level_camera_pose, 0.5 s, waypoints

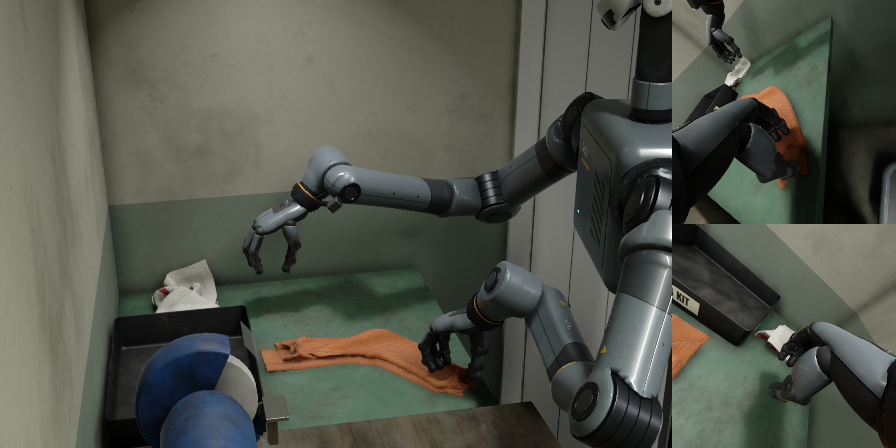R -140 773 1683, -9 100 -2, -98 -9 -18, 37, tips 17 20 124, 26 73 124, 6 73 125, -15 73 121. L 193 853 1427, -2 100 2, 72 3 -69, 42, tips 17 -18 123, 26 -76 124, 6 -76 125, -15 -76 121. Base. Camera 1732, -1 38 93, 100 2 0
R465693671491600498402491482037t500500500i500500500m500500500r500500500 L548713607498600502572503431042t500500500i500500500m500500500r500500500 B500500500

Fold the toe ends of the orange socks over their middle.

R465693671491600498402490482037 L547714605498600502572503431042i500499500
